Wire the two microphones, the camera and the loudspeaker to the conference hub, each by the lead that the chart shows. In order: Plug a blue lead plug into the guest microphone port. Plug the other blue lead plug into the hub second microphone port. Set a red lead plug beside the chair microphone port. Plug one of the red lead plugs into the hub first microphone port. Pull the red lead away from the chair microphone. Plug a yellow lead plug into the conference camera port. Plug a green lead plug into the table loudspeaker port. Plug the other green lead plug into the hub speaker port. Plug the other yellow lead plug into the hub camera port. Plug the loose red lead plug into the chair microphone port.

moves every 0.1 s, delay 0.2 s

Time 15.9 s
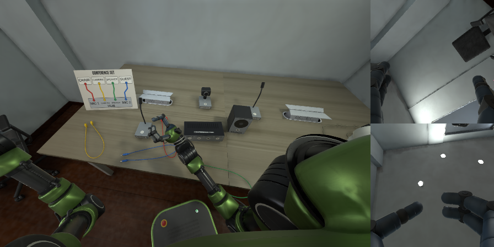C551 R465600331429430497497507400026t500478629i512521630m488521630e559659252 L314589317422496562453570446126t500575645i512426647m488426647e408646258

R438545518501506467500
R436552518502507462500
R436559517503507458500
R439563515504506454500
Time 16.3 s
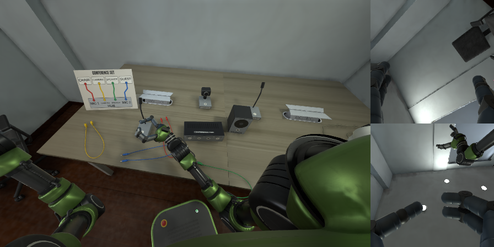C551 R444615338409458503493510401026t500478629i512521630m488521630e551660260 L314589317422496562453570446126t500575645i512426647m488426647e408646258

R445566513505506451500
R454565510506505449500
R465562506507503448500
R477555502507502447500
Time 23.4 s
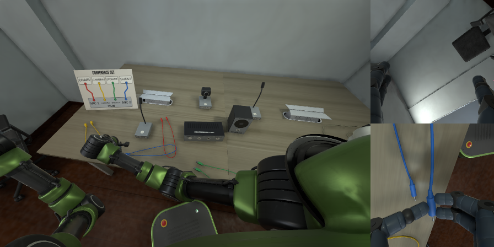C551 R413665324501600496520496402007t500487627i512511630m488511630e493635281 L315589317422496562453570446126t500575645i512426647m488426647e409646258

R516484500492495507500
R530472500485492514500
R542461499480488519500
R555453497478484523500
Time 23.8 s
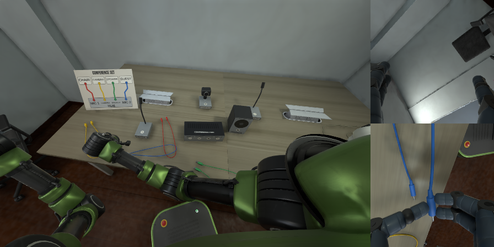C551 R416662324496599490523491403007t500487627i512511630m488511630e498638283 L315589317422496562453570446126t500575645i512426647m488426647e409646258

R563450495479481525500
R569453494482481526500
R573456493485481525500
R577463492487483525500
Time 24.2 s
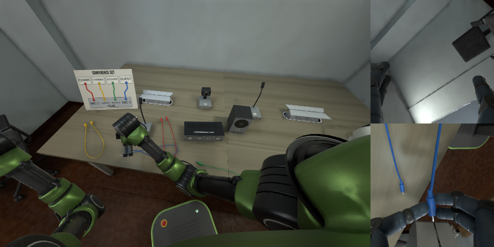C551 R434646322473589463546478414007t500487627i512511630m488511630e515646288 L315589317422496562453570446126t500575645i512426647m488426647e408646258

R579469491489485524500
R581475490488488524500
R583479490487491524500
R584483490486495525500
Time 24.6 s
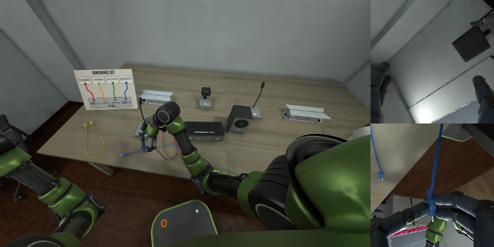C551 R460632319457572445567484428007t500487627i512511630m488511630e533653288 L314589317422496562453570446126t500575645i512426647m488426647e408646258

R584485489485498526500
R584485488484500527500
R584485487483502527500
R584486487483505528500
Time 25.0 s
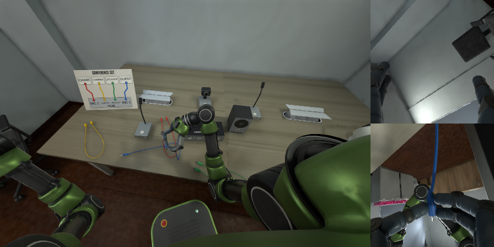C551 R489626315442546433574496433007t500487627i512511630m488511630e550658277 L314589317422496562453570446126t500575645i512426647m488426647e408646258

R584487486484507529500
R583487486486509530500
R583487486487511530500
R583489487487513530500
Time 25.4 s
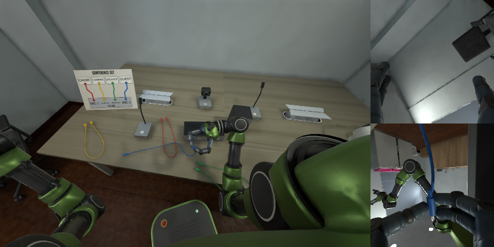C551 R519620311427510432568507427007t500487627i512511630m488511630e553660262 L314589317422496562453570446126t500575645i512426647m488426647e408646258

R584491488486514529500
R584493491485515528500
R584495495482516527500
R583498502479515526500
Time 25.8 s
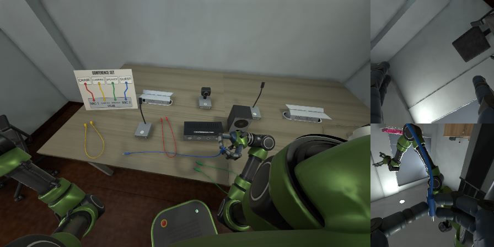C551 R548615307419473448549516415007t500487627i512511630m488511630e551660257 L314589317422496562453570446126t500575645i512426647m488426647e408646258

R582500509475513526500
R580503517472510526500t500505498
R578506524469507526500
R574511532466505526500
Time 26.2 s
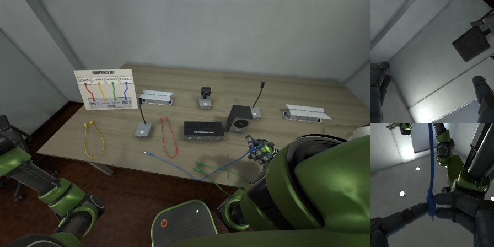C551 R577613309426438476528504404007t500487627i512511630m488511630e553660259 L314589317422496562453570446126t500575645i512426647m488426647e408646258

R570514538465502526500
R564519544464499527500
R558523549464497529500
R551528554464495530500
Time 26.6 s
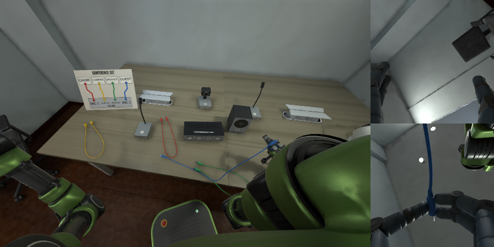C551 R603617321448415510526473407006t500487627i512511630m488511630e560659262 L314588317422496562453570446126t500575645i512426647m488426647e408646258

R545531558464493531500
R538534563464491531500
R532535566465490532500
R525535569466490532500
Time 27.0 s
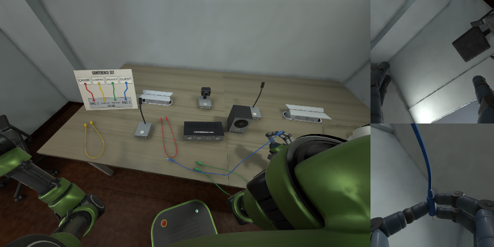C551 R621626341478414545547450427006t500487627i512511630m488511630e566658266 L314588317422496562453570446126t500575645i512426647m488426647e408646258

R521533571466490533500t500506497i500496499m500495499
R517531573467490533500
R514528575468491534500
R512523578469492534500
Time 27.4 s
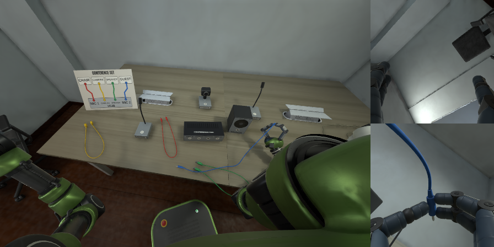C551 R631638366500434575575450456006t500488627i512511630m488511631e572657272 L314588317422496562453570446126t500575645i512426647m488426647e408646258

R510519579470494534500i500494498m500494497
R507516577471496533500
R505515572473497531500
R503517559477498525500
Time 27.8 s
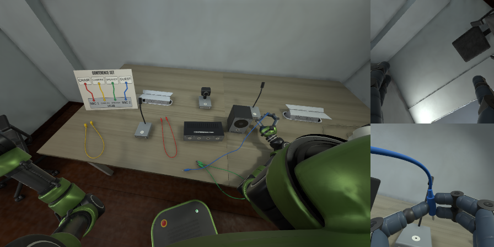C551 R635647394513468594594474478006t500488627i512511631m488511631e581652284 L314588317422496562453570446126t500575645i512426647m488426647e408646258

R501520544483499519500
R500520525490500511500
R500516511495500505500
R500510503
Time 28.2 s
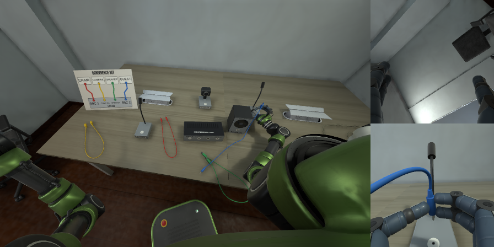C551 R637654414515496599599498484006t500488627i512511631m488511631e587645295 L314588317422496562453570446126t500575645i512426647m488426647e408646258

hold
hold
hold
hold
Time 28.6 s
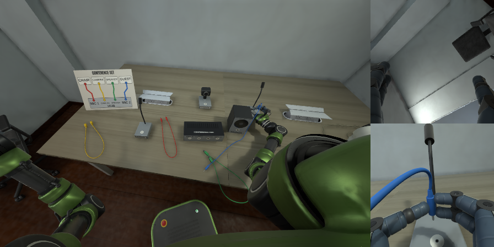C551 R637658416515499599599500485006t500488627i512511631m488511631e587644296 L314588317422496562453570446126t500575645i512426647m488426647e408646258

hold
R499498499
hold
hold
hold
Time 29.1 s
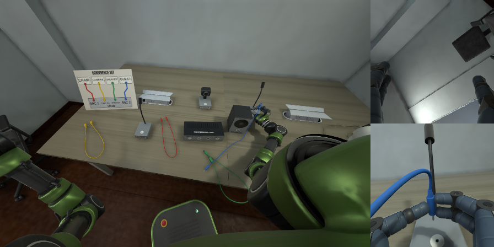C551 R637658416515499599599500485006t500488627i512511631m488511631e587644296 L314588317422496562453570446126t500575645i512426647m488426647e408646258

R500505496499501501500
R500510493498501501500
R501516491497502501500
R502518491497502501500
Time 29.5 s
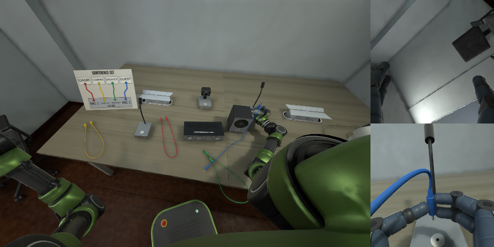C551 R636660415516501599599500484006t500488627i512511631m488511631e587645295 L314588317422496562453570446126t500575645i512426647m488426647e408646258

R502516495
R501512499499501501500
R500509503
R500508503
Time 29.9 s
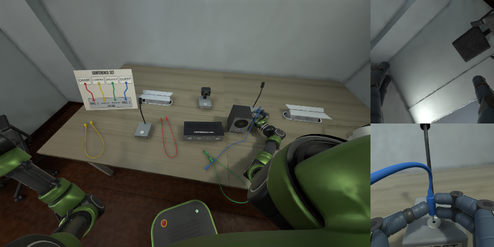C551 R637666414518503598598501482006t500488627i512511631m488511631e586646294 L314588317422496562453570446126t500575645i512426647m488426647e408646258

R500506502
R500505500
hold
hold
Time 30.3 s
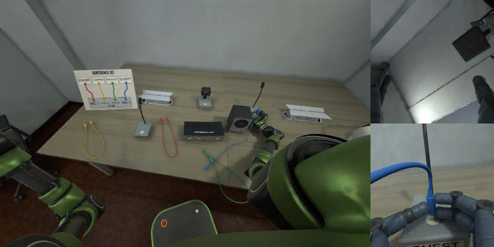C551 R637668415518503598598501482006t500488627i512511631m488511631e587645296 L314588317422496562453570446126t500575645i512426647m488426647e408646258

hold
hold
R499503499t500507497i500494497m500493496
R499505498499499500500t500509495i500492496m500491495
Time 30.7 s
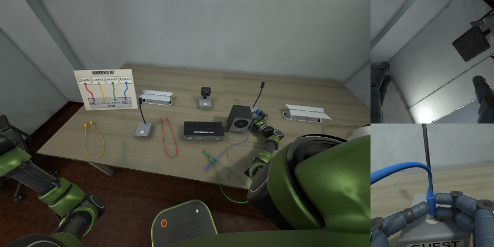C551 R637668415518504598598501482006t500488627i512511631m488511631e588644296 L314589317422496562453570446126t500575645i512426647m488426647e408646258

R499506498
R499505498t500509494m500490494
R499504498
R499504497499500501500
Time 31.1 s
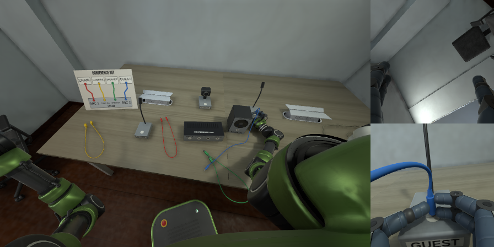C551 R637669415518504598598500482005t500488627i512510631m488511631e588644296 L314589317422496562453570446126t500575645i512426647m488426647e408646258

R500504498
R501504499
R500504500
R499504501
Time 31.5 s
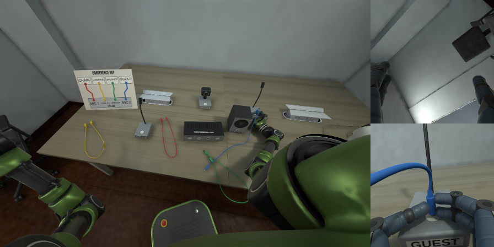C551 R638669415517505598598501482005t500488627i512510631m488510631e588644296 L314589317422496562453570446126t500575645i512426647m488426647e408646258

R498504500
R497503499
R498501498
R499499498
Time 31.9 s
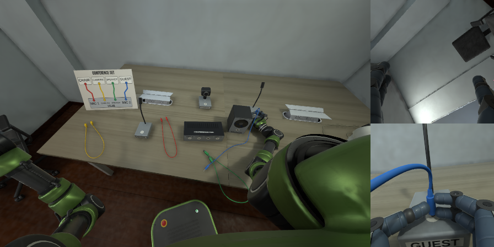C551 R637669415518505598598501482005t500488627i512510631m488511631e588644297 L314589317422496562453570446126t500575645i512426647m488426647e408646258

hold
hold
hold
Rt500504498i500496498m500495497
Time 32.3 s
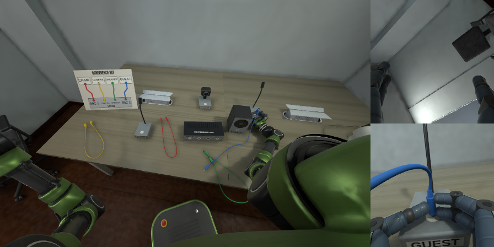C551 R637669415518505598598501482005t500488627i512510631m488511631e587644296 L314588317422496562453570446126t500575645i512426647m488426647e407646258

R499499499t500499500i500499500m500499500
Rt500499500i500501500m500501500
Rt500498500i500503500m500502500
Rt500497500i500504500m500504500
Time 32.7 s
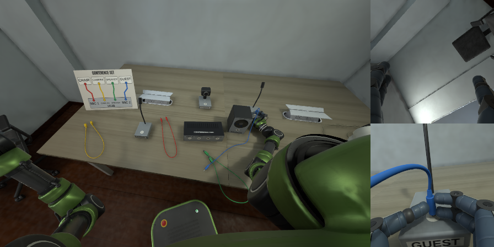C551 R637669415517505598598501482008t500487628i512511631m488512631e587644296 L314588317422496562453570446126t500575645i512426647m488426647e408646258

R500499499t500493500i500508499m500507499
Rt500494501m500508499
Rt500497501i500504500m500507499
Rt500499501m500505499
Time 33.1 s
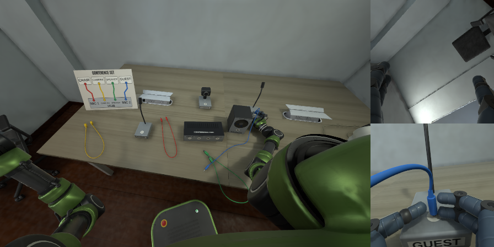C551 R637669415517505598598501482019t500481628i512518630m488517630e587645296 L314588317422496562453570446126t500575645i512426647m488426647e408646258

Rm500503500
hold
R500498499498500500500t500500501
R500497500496499500500m500501501
R500495501494499501500m500500501
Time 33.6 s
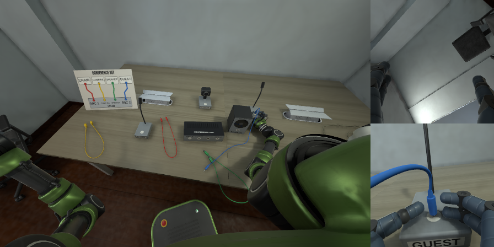C551 R637669415518505598598501482023t500480629i512519631m488521630e587645296 L314588317422496562453570446126t500575645i512426647m488426647e408646258

R500494502493499501500m500498501
R500495501494500501500
R500496500496500500500m500498500
hold
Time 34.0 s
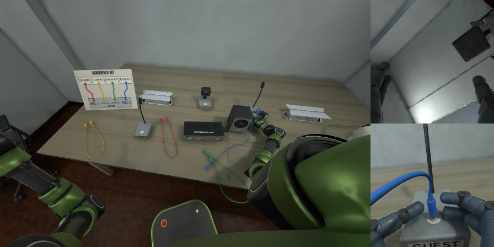C551 R637668415516513598599501483023t500480630i512519631m488521631e587645296 L314588317422496562453570446126t500575645i512426647m488426647e408646258

R500498499499500500500
hold
hold
hold
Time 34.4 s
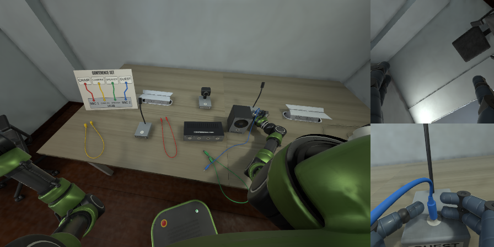C551 R637668415517516597599500483022t500480630i512519631m488520631e587645296 L314588317422496562453570446126t500575645i512426647m488426647e408646258

R500500500
R501500501t500504500i500496500m500495500
Rt500505500i500495500
Rt500505500i500495500m500495500
Rt500505500i500495500m500495500
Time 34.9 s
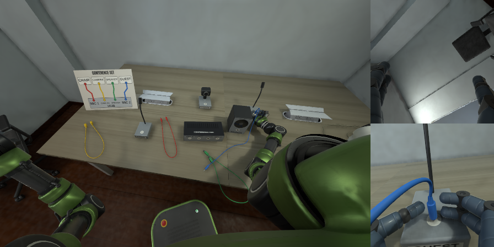C551 R637668416517516597599500483016t500483630i512517631m488517631e587644296 L314588317422496562453570446126t500575645i512426647m488426647e408646258

Rt500505500i500495500m500495500
Rt500505500i500495500m500495500
Rt500500499i500495500m500500499
Rt500503498i500498499m500497498
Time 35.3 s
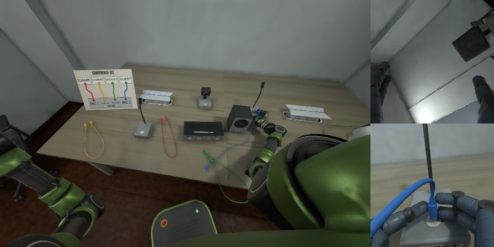C551 R637668416517516597599500483007t500487630i512511631m488513632e587644296 L314588317422496562453570446126t500575645i512426647m488426647e408646258

Rt500508495i500496497m500494497
Rt500512492i500494495m500491495
Rt500512492i500492495m500491495
Rt500511493m500490495
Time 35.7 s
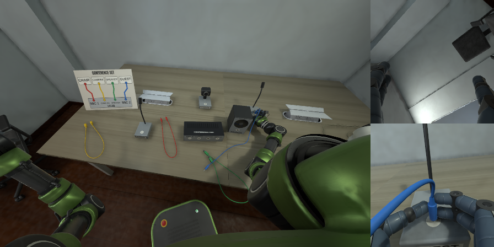C551 R637668416517516597599500483005t500489629i512510630m488512631e588644296 L314588317422496562453570446126t500575645i512426647m488426647e408646258

hold
R500502498t500510494
R500505498
R500507498
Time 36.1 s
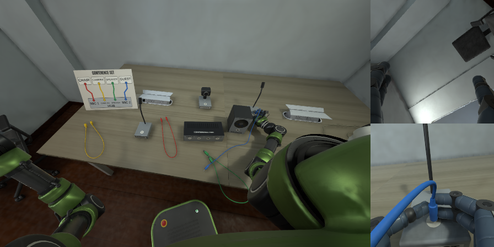C551 R637668416517516597599500483004t500489628i512510630m488512630e588644296 L314588317422496562453570446126t500575645i512426647m488426647e408646258

R499510498500500500500
R499510497
R499510496
R500510497
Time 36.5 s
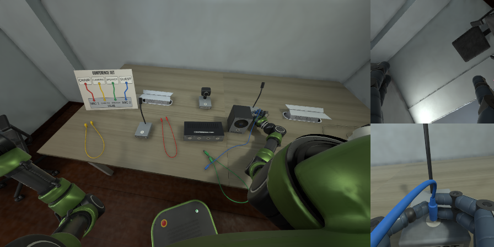C551 R638668416517515597599499483004t500489628i512510630m488512630e588644297 L314589317422496562453570446126t500575645i512426647m488426647e408646259

R501509498
R500509499
R500509500
R498509499
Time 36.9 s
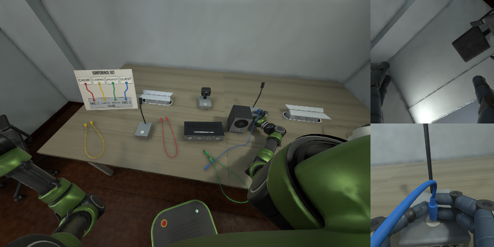C551 R638668416517515597599499483004t500489628i512510630m488511630e589644297 L314589317422496562453570446126t500575645i512426647m488426647e408646259

R498509498
R499509496
R500509496
R500509497
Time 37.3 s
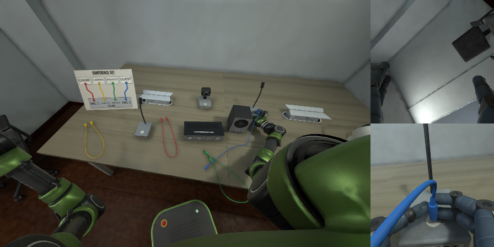C551 R638668417517515597599499483004t500489628i512510630m488511630e588644297 L314589317422496562453570446126t500575645i512426647m488426647e408646259

hold
R499507498
R499505498
R499503498
R499502498
hold
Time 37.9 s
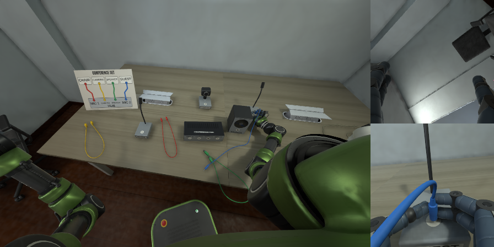C551 R638668416517515597599499483004t500489628i512510630m488512630e588644297 L314589317422496562453570446126t500575645i512426647m488426647e408646258

R500502498
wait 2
Rt500505497i500496498m500495498
Rt500501500i500499500m500499500
Rt500499500i500501500m500501500
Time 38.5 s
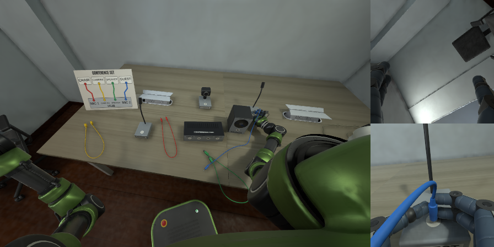C551 R638668416517516597599500483004t500489628i512510630m488512631e588644296 L314588317422496562453570446126t500575645i512426647m488426647e408646258

Rt500498500i500503500m500503500
Rt500497499i500504499m500504499
Rt500493499i500508499m500507499
Rt500492500i500507500m500505500
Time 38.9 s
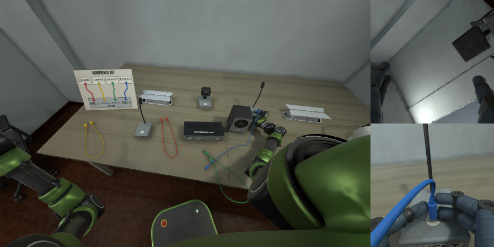C551 R637669416517516597599500483010t500486629i512513630m488514631e588644296 L314588317422496562453570446126t500575645i512426647m488426647e408646258

Rt500495501
Ri500502501
hold
hold
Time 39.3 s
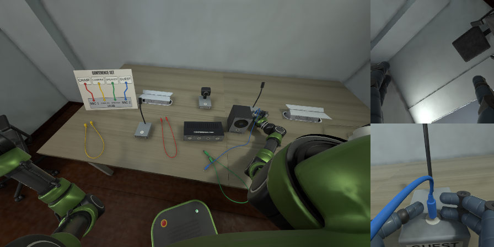C551 R637669416517516597599500483023t500479629i512520631m488519631e588644296 L314588317422496562453570446126t500575645i512426647m488426647e408646258

R499498499
R499497499500499500500
R499497499
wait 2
R500497499
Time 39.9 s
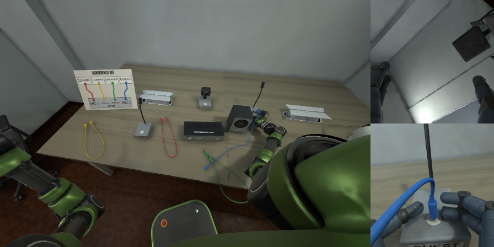C551 R637668416516516597599500484023t500479629i512520631m488519631e588644296 L314588317422496562453570446126t500575645i512426647m488426647e408646258

R501497499t500504500i500496500m500496500
R501497499t500505500i500495500m500495500
Rt500505500i500495500m500495500
Rt500505500i500495500m500495500
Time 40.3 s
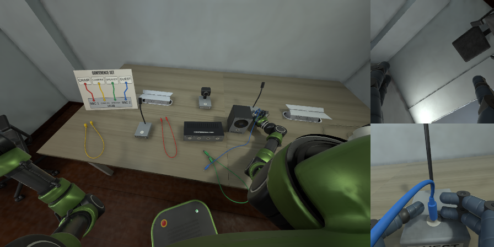C551 R637668416516516597599500484017t500482629i512517631m488517631e588644296 L314588317422496562453570446126t500575645i512426647m488426647e408646258

Rt500505500i500495500m500495500
Rt500505500i500495500m500495500
Rt500499500i500495500m500500499
Ri500495500
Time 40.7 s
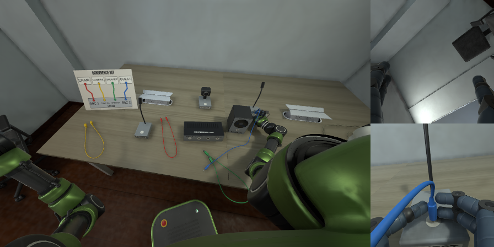C551 R637668416516516597599500484008t500487630i512511631m488512631e588644296 L314588317422496562453570446126t500575645i512426647m488426647e408646258

Rt500504498i500498499m500497499
Rt500510495i500497497m500493498
Rt500511494i500496496m500493497
hold
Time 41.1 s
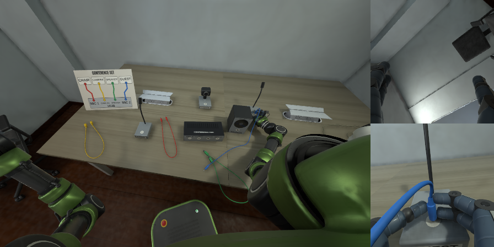C551 R637668416516516597599500484006t500487629i512509631m488512631e588644296 L314588317422496562453570446126t500575645i512426647m488426647e408646258

Ri500495497m500493496
Rm500492496
hold
R500502498t500509495i500494497
R500505498t500510494m500491495
R499508498i500493496m500490495
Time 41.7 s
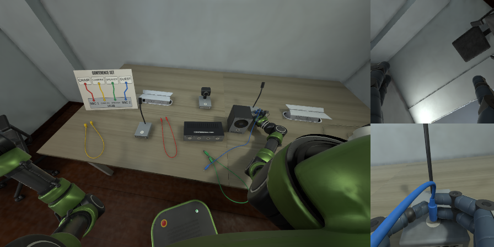C551 R637668416516516597599500484005t500489629i512509630m488512630e588644296 L314588317422496562453570446126t500575645i512426647m488426647e408646258

R499511498t500511494
R499511497
Rt500510494
R500511497
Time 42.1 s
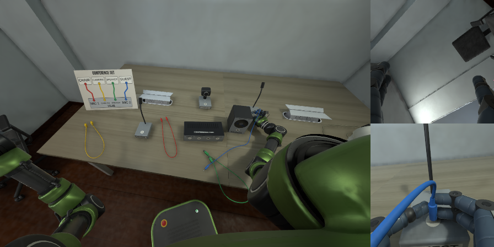C551 R638668416516515598599499484004t500489629i512509630m488511630e589644297 L314589317422496562453570446126t500575645i512426647m488426647e408646259

R501511498
R500511500
hold
R498511499
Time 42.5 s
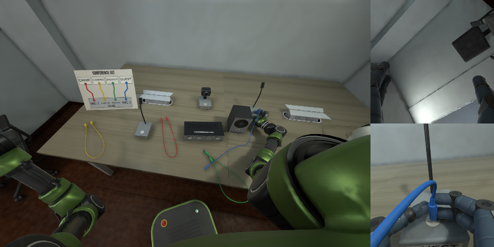C551 R638668416516515598599499484004t500489629i512509630m488511630e589643298 L314589317422496562453570446126t500575645i512426647m488426647e408646259

R497510498
R498510496
R500510496
hold
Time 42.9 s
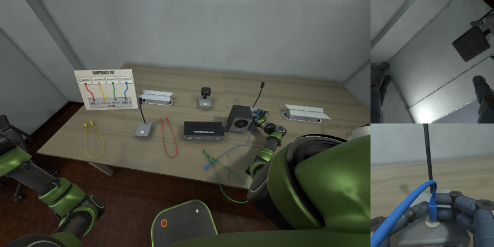C551 R638668417516515598599499484004t500489629i512509630m488511630e589644298 L314589317422496562453570446126t500575645i512426647m488426647e408646259

R500510498
R499508498
R499506498
R499503498
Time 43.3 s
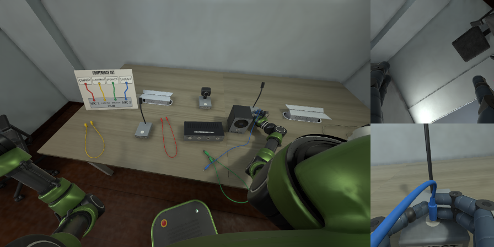C551 R638668416516515598599499484004t500489629i512509630m488511630e589644297 L314589317422496562453570446126t500575645i512426647m488426647e408646259

R499502498
hold
R499502498
hold
